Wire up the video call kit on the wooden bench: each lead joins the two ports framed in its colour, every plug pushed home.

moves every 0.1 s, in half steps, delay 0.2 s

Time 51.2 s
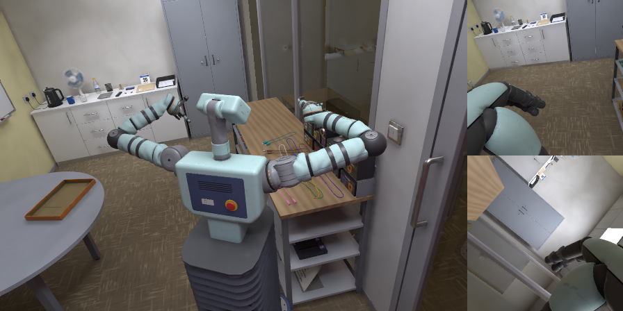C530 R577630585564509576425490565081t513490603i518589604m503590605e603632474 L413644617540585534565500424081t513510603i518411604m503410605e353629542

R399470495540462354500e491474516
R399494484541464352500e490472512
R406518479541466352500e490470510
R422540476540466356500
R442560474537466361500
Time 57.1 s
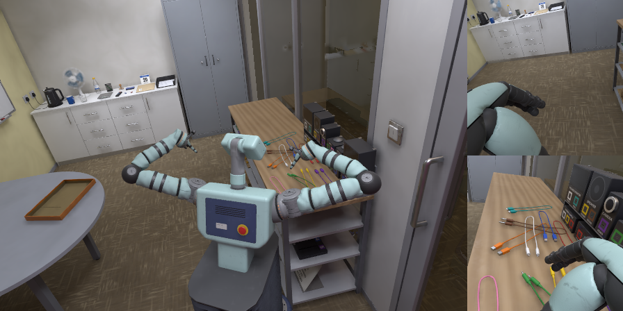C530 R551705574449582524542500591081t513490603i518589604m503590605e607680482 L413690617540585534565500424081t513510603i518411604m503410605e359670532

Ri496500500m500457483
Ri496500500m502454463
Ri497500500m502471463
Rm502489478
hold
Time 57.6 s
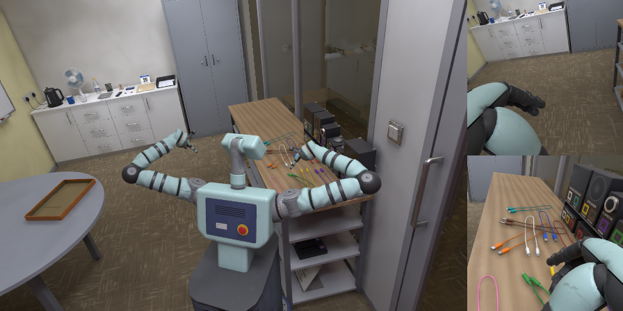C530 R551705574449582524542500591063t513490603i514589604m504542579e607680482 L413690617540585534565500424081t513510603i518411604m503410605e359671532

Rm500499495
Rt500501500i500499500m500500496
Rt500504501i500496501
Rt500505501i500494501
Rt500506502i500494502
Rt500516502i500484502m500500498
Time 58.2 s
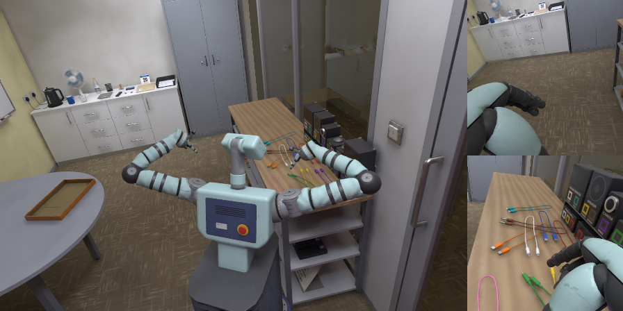C530 R551705575449582524542500591058t513491604i513587604m505537563e607680482 L413690617540585534565500424081t513510603i518411604m503410605e359671532

Rt500503501i500497501m500499500
Rt500513501i500487501m500500499
Rt501526499i502475498m500500497
Rt501534496i502466495m500500497
Rt500486498i499516498m500500502
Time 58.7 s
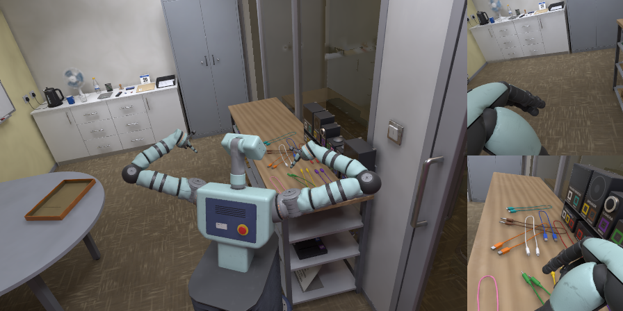C530 R551705575449582524542500591041t513502606i513575607m505536562e607680482 L413691617540585534565500424081t513510603i518411604m503410605e359671532

B501503497
Rm500500502 B504510490
Rm500500501 B508518482
B512525475
L493502505 B516533468
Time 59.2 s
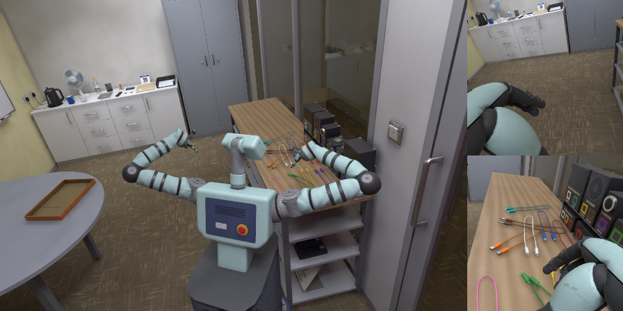C530 R552705574449582524542500591040t513504606i513576606m505536562e606680482 L414690618540585534564500423081t513510603i518411604m503410605e358671535

Ri500501500 B519540461
B522545454
B524550449
B526554445
B529557442
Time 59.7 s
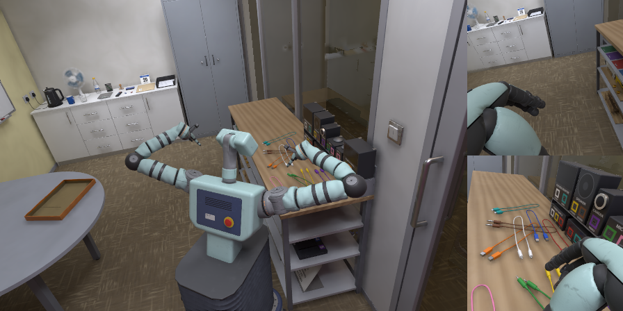C530 R549705579453582531555500584050t513497605i512582605m505536562e591680480 L419690641544585528553500415081t513510603i518411604m503410605e352671566

B530559440
B531561438
B531561438
B530560439
B529558441
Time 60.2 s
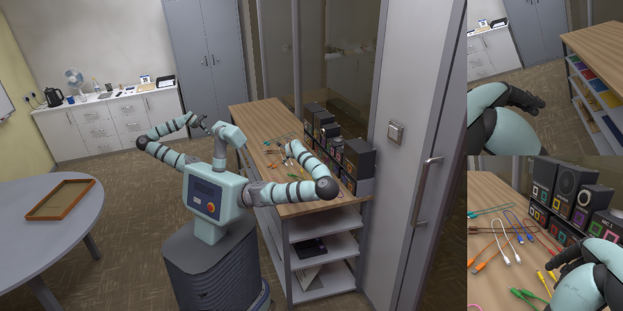C530 R546705585460582540570500571050t513497605i512582605m505536562e564680480 L431691673549585518535500406081t513510603i518411604m503410605e352670618

B527556444
B525551448
B523547452
B520541458
B517535465
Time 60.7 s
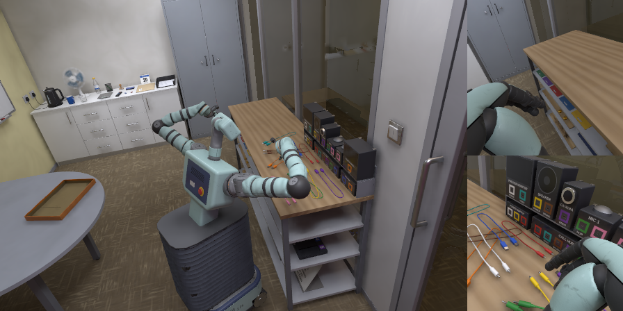C530 R545705594471583548586500552050t513497605i512582605m505536562e539680486 L455691707552585505511500401081t513510603i518411604m503410605e363671668

B513528472
B509521479
B506513487
hold
hold
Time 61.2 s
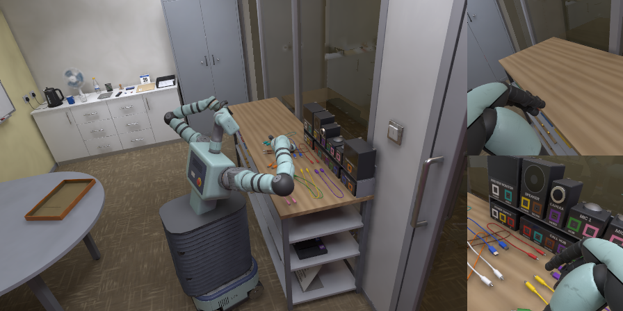C530 R545705599477583552592500540050t513497605i512582605m505536562e525680492 L470691722552585499498500400081t513510603i518411604m503410605e373671694

hold
hold
hold
R517512505500502500500
R538528507500506500500
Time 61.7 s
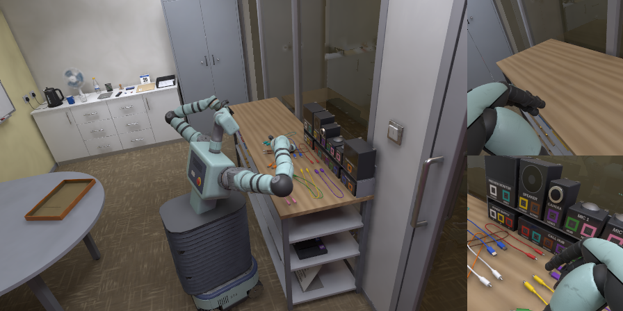C530 R545705598478582552592500539050t513497605i512582605m505536562e525680493 L471690722552585499497500400081t513510603i518411604m503410605e374671696

R556542506500508500500
R565548508502510500500
R567550510502510500500
R567550510500510500500
R567552510500510498500
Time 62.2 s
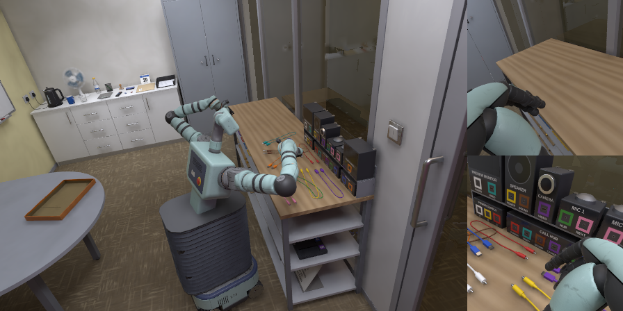C530 R557714601480582554594500535050t513497605i512582605m505536563e530683496 L471691723552585498497500400081t513510603i518411604m503410605e374671696

R567552510502510498500
R567550510502512500500
R567550510500512500500
R569550509500510498500
R567548510502510498500e526530532
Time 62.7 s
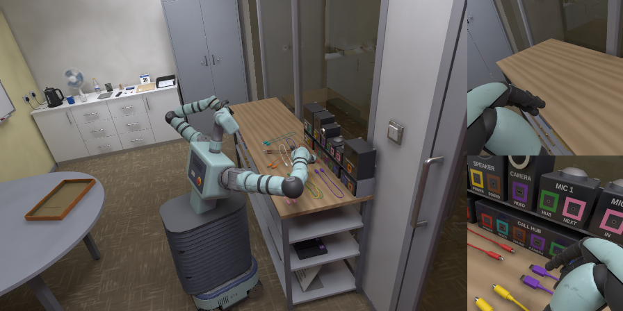C530 R576729604484582556597501526050t513497605i512582605m505536563e538691502 L471691723552585498497500400081t513510603i518411604m503410605e374671696

R552538508502510498500
R534524506
R516510501
R504500499500502500500
hold
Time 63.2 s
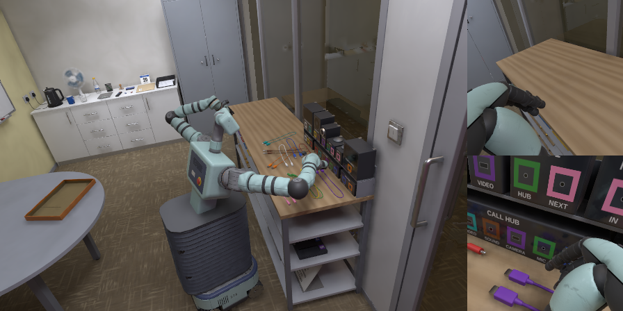C530 R592741606489582557598500519050t513497605i512582605m505536563e544698509 L472691723552585498497500400081t513510603i518411604m503410605e374671696

hold
hold
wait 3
R500496500
hold
R498496498
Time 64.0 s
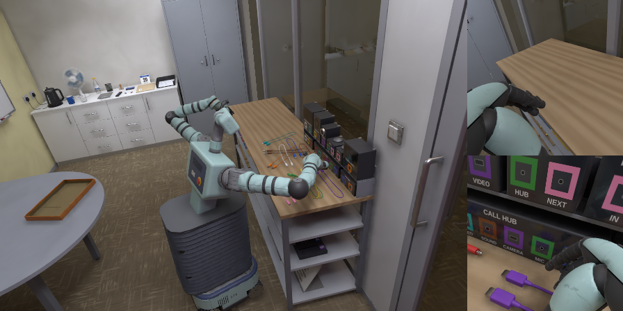C530 R593742607489582557598500518050t513497605i512582605m505536563e544698509 L471691723552585498497500400081t513510603i518411604m503410605e374671696

hold
R491500506500500502500
R481504518500500508500
R470510526499498514500
R465516531497498517500
R472522526498500513500
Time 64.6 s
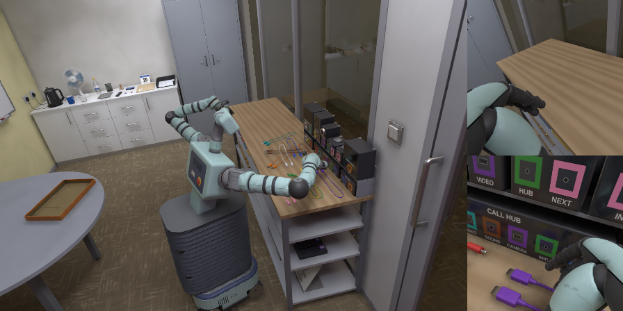C530 R591742608487581557598503518050t513497605i512582605m505536563e545699511 L471690723552585498497500400081t513510603i518411604m503410605e374671696

R485524515499500506500
R489520504
R487512498
R485504497
R485500497
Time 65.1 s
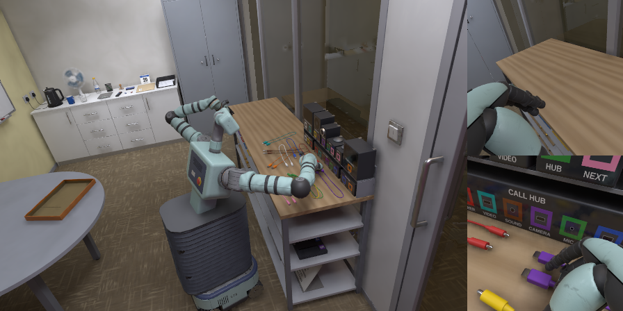C530 R585749614479581555597513518050t513497605i512582605m505536563e547702515 L471691723552585498497500400081t513510603i518411604m503410605e374671696

R485500497
R487498496
R491498498i500499500
hold
Ri500498500
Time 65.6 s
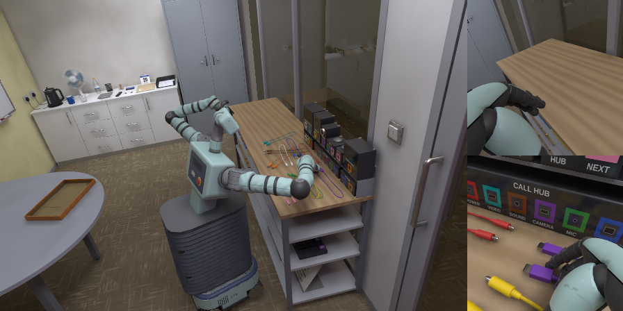C530 R581750613479581555598512518050t513497605i513583605m505536563e546702513 L471691723552585498497500400081t513510603i518411604m503410605e374671696

hold
hold
hold
R498498498
Rt500503497i500494494
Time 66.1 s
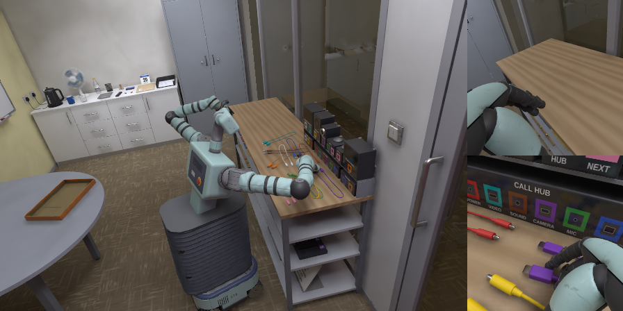C530 R581750613479581555598512518049t513497605i513582605m505536563e546702513 L471691723552585498497500400081t513510603i518411604m503410605e374671696

R500498500t500504495
R502498502500498498500t500505494i500496494
R502496502t500504494i500497494
R502496500502498498500t500505493i500496494
R502498500502498498500t500505493i500496494
